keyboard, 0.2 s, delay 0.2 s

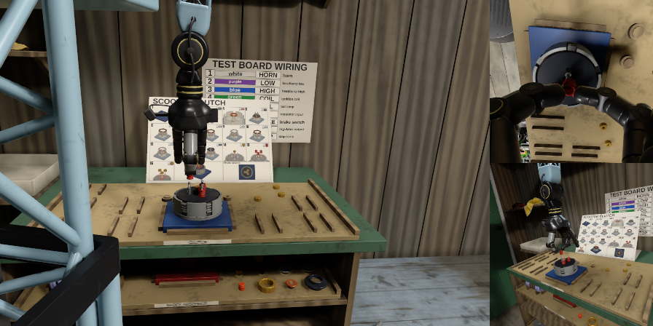R -122 268 840, 0 100 0, -16 0 99, 9, tips 0 -19 158, 30 105 171, 0 13 160, -30 102 173. Camera 405, 1 28 96, 100 -4 0

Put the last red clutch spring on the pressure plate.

> x9 index 0 -1 1
